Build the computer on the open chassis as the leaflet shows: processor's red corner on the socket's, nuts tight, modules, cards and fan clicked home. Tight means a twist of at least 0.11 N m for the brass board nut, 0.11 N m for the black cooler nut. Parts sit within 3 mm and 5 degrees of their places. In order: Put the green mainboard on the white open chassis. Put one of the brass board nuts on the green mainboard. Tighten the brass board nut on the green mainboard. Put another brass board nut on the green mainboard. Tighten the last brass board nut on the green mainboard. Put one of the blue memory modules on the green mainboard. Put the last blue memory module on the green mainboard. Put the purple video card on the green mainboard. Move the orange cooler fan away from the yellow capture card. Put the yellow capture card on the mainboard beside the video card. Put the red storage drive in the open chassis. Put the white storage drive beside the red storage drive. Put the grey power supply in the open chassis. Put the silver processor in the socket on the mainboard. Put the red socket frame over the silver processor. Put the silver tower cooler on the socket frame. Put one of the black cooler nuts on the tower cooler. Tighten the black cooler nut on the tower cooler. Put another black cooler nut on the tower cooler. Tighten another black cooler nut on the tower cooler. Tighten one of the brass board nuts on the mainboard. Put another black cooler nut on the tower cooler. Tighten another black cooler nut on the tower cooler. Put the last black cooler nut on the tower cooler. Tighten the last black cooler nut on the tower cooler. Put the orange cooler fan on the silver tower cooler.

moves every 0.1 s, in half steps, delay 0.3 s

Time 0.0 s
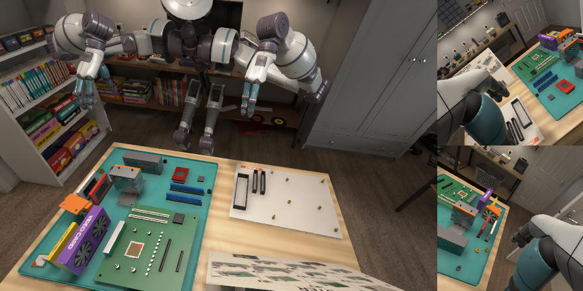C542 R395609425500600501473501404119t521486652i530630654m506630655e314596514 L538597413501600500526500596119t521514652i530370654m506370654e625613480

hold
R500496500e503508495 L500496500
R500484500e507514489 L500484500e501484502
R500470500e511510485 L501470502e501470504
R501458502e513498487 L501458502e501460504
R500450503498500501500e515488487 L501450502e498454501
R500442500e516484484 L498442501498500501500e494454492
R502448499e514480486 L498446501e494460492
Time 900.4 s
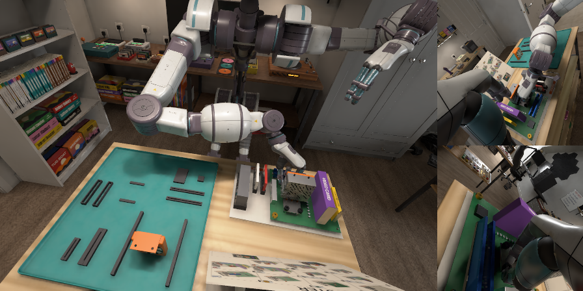C542 R579661372491594467584489446001t522542653i525572655m509556579e446609397 L632579411500600500574500567119t521512652i534373655m509371655e702563519

hold
R500500500
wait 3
Rt504518494i502485495
Rt502509498i501493498
Rt500499500i500499500
Ri500501500
Rt500499500
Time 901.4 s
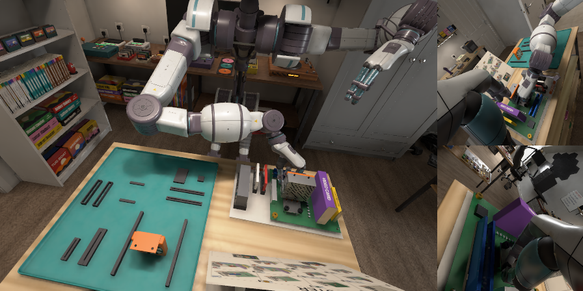C542 R579661372491594467584489447001t523543653i524573655m509556579e446609397 L632579411500600500574500567119t521512652i534373655m509371655e702563519

Ri500501500
Rt500499500i500501500
Rt501497499i500503499
Rt501496499i500503499
Rt501498500
Rt499499500m500499506
R500500500501496502500i499500501m500500507
R503500500501490504500m500500507
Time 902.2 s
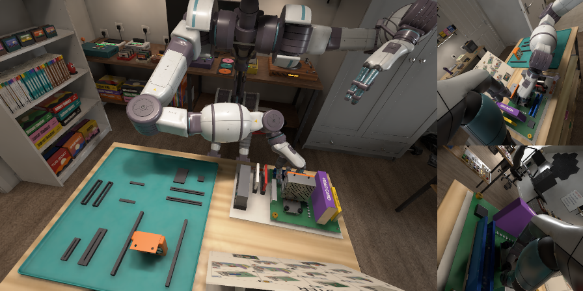C542 R579661372491594467584489447008t523538653i524577654m509556579e446609397 L632579410500600500574500567119t521512652i534373655m509371655e702563519

R502498499503482503500m500501505
R500496500504474502500
R497496500504468499500t499500500m500500503
R496498501504466499500m500500503e471456493
R496498498504466499500
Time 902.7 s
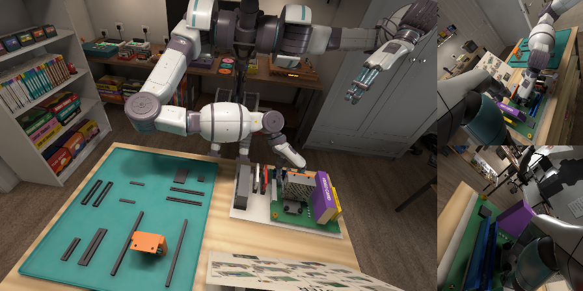C542 R580661372492594468589492455009t522538653i523578655m509556587e445606396 L632579410500600500574500567119t521512652i534373655m509371655e702563519

R497498497503466497500m500500502
R497500500503468497500m500499502
R497500500503468497500
R497500500502466499500e494436484
R499500498500466497500
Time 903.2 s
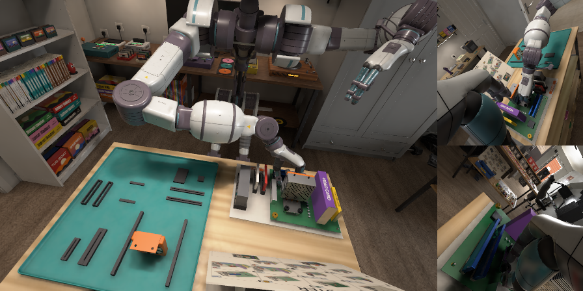C542 R579661372503595469598492484009t521538653i523578655m509555591e439595394 L632579410500600500574500567119t521512652i534373655m509371655e702563519

R499500498500466497500
R496502498500466497500
R497502500499466498500
R499504498499466498500
R499502498499476498500e518456490
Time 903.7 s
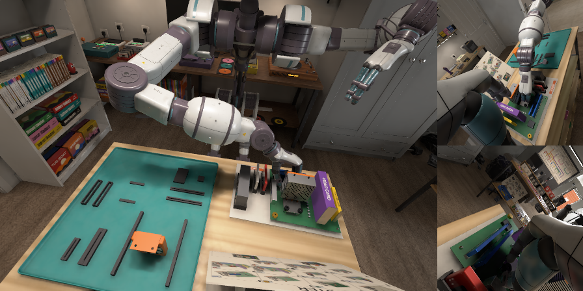C542 R579661372515595472598490518008t521538653i523578655m509555592e438576390 L632579410500600500574500567119t521512652i534373655m509371655e702563519

hold
hold
Ri500498500
Rt500503500i501495500
Rt500504500i501494500
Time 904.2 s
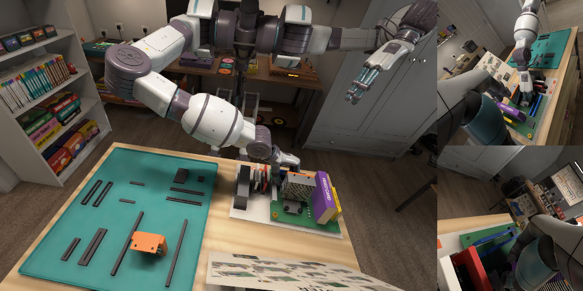C542 R579662372520594473593490535008t521538653i523578655m509555592e442566388 L632579410500600500574500567119t521512652i534373655m509371655e702563519

Rt500504500i501494500
Rt500501500i500499499
Rt500506498i501492497m500500499
Rt501513496i502485495m500499496
Rt502518494i504480493
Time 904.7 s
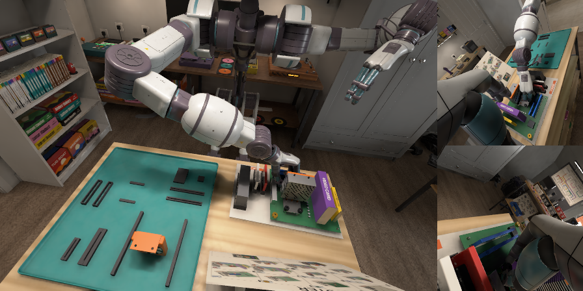C542 R579662372520594473593490535004t521540653i524573656m509555592e442566388 L632579411500600500574500567119t521512652i534373655m509371655e702563519

Ri503481493m500500496
Rm500500496
R500502500m500500496
R499502498500504500500t503517495m500500496
R499502498500510500500m500500496e506486498
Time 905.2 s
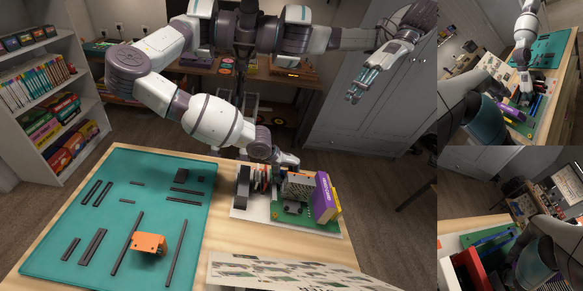C542 R579662372520594473593490535001t521541653i524571655m509554588e442566387 L632579410500600500574500567119t521512652i534373655m509371655e702563519

R500502500500516500500e502492499
R500502500500518500500m500500496
R499502498500514500500e491524505
hold
R500502497498502501500t505518494i503483494m500502498
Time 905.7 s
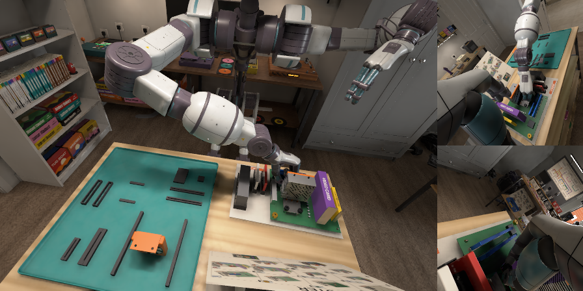C542 R579662372518594472596489527001t520541653i524571654m509554582e442565387 L632579411500600500574500567119t521512652i534373655m509371655e702563519

hold
hold
hold
R500504500500508500500
R500504500498514501500
R500504500498518501500
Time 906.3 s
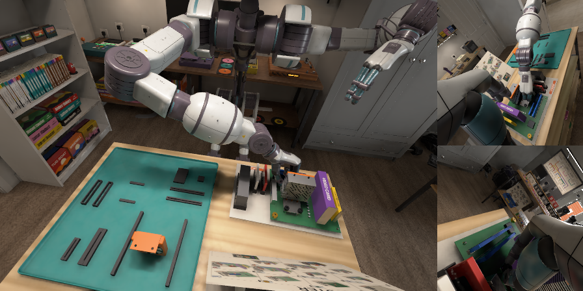C542 R579662372517594471597489522002t520541653i525571655m509556578e441568388 L632579411500600500574500567119t521512652i534373655m509371655e702563519

R500504497500518500500t506518494
R500504497500512500500
hold
hold
R500504500498508501500
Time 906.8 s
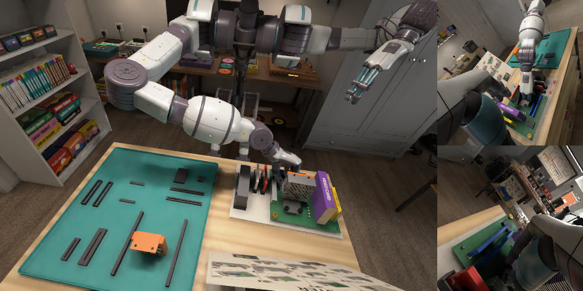C542 R579661372514594470599489511002t519541653i525571655m509556578e438578390 L632579411500600500574500567119t521512652i534373655m509371655e702563519

R500504500498516501500
R500504500498518501500
R502504499500518500500
hold
hold
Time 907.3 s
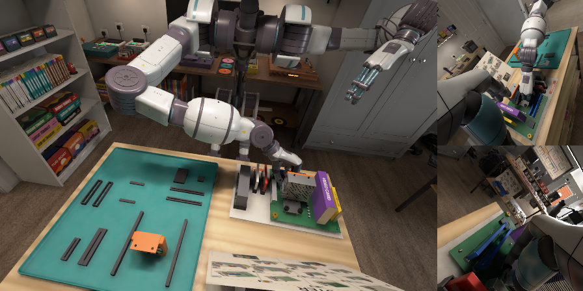C542 R579661372511594468599489504002t521541652i525571655m509556578e437584392 L632579411500600500574500567119t521512652i534373655m509371655e702563519

hold
R500504500500508503500e506508501
R500504500500516503500t506518494
R500504500500518500500
R500504500500518500500
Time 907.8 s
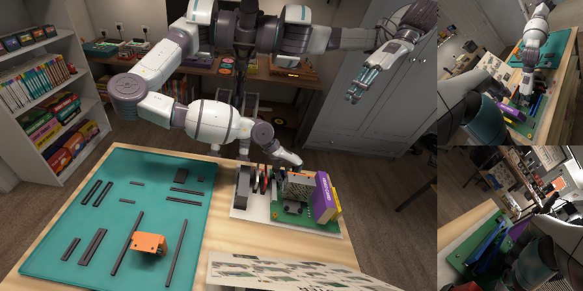C542 R579661372509594467599489496002t521541653i525571655m509556578e437589393 L632579411500600500574500567119t521512652i534373655m509371655e702563519

hold
hold
hold
R501504502500508500500
R501504502500516500500
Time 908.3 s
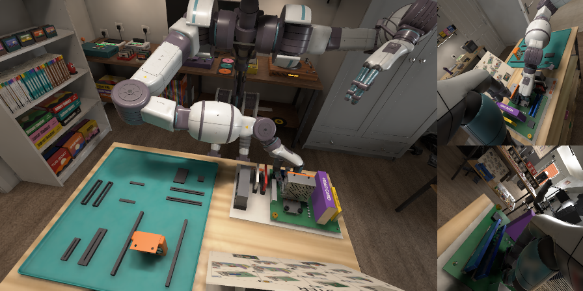C542 R579661372505594467598489483002t522541652i525571655m509556578e438595395 L632579411500600500574500567119t521512652i534373655m509371655e702563519

R501504502500518503500
R500504500500518503500
R500504500
R500504500500504500500
hold
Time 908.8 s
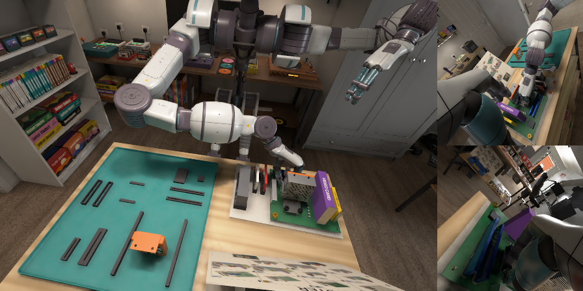C542 R580661372501594466596489474002t522541652i524571655m509556578e439599396 L632579411500600500574500567119t521512652i534373655m509371655e702563519

hold
R501504502500508503500
R501504502501516502500e514514498
R501504502500518500500
R501504502500516500500
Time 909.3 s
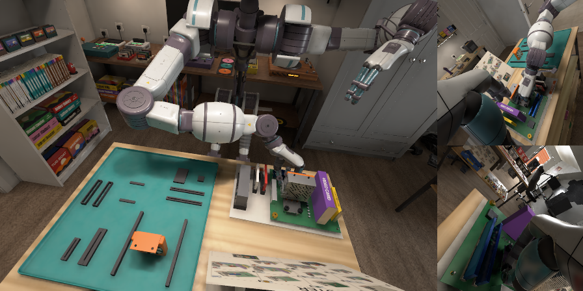C542 R580661372500594466595489470002t522541652i524571655m509556578e440601396 L632579411500600500574500567119t521512652i534373655m509371655e702563519

R500504500500510500500
hold
hold
R501504502500508503500
R501504502500514503500
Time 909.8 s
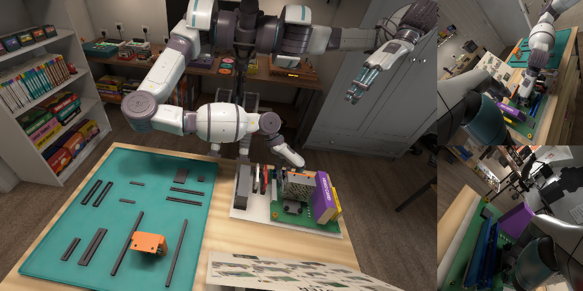C542 R580661372496594467590489458002t522541652i524571655m509556578e443605397 L632579411500600500574500567119t521512652i534373655m509371655e702563519

R501504502501516502500
R501504502500516500500
hold
hold
R500500500500500500500
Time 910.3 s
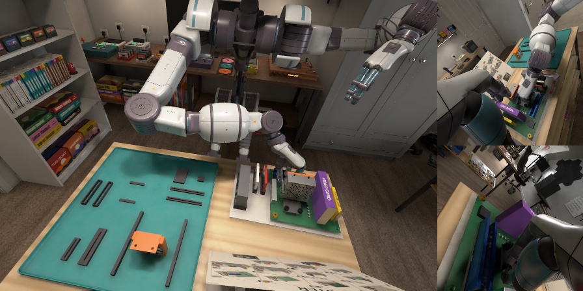C542 R580661372493594467586489450002t522541652i524571655m509556578e445608397 L632579411500600500574500567119t521512652i534373655m509371655e702563519

hold
hold
hold
Rt503515496i502485495
Rt501506498i501494498
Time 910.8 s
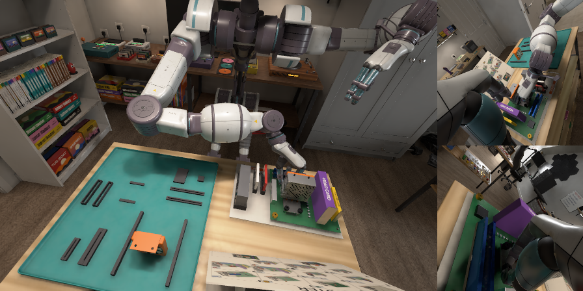C542 R580661372492594467584489447002t523541652i524571655m509556578e446610397 L632579410500600500574500567119t521512652i534373655m509371655e702563519

Rt500499500i500501500
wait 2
Rt501499500i500501500
Rt501498500i500502500
Rt501497500
Rt500498500
Rt499500500i500501500m500500502
Ri499503499m500499506
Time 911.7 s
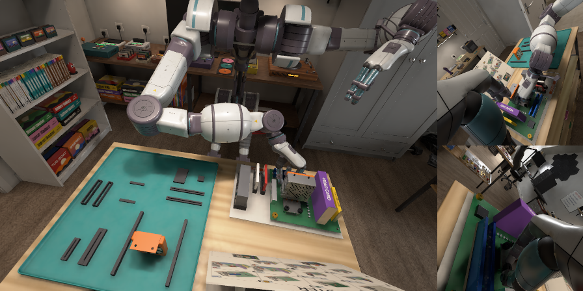C542 R580661372492594467584489447007t523538653i524575655m509556578e446609397 L632579411500600500574500567119t521512652i534373655m509371655e702563519

R500502500501496502500i499503500m500500506
R500502500501490504500m500499505
R500500500503480503500m500497506
R497496500504470502500m500498506
R496496498506466501500
R496498498504464499500e471452493
